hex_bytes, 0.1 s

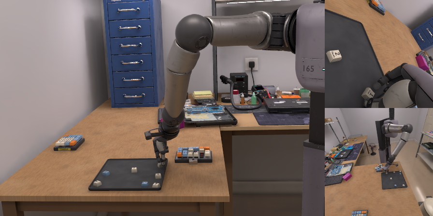R -26 440 1203, 0 100 0, -36 0 93, 11, tips 12 23 105, 13 57 106, 5 37 62, -8 34 55. Base. Camera 464, -1 21 98, 100 5 0

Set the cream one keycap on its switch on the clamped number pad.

8007FD808800800800F5C8008198008017E8800800800800800800800800800800
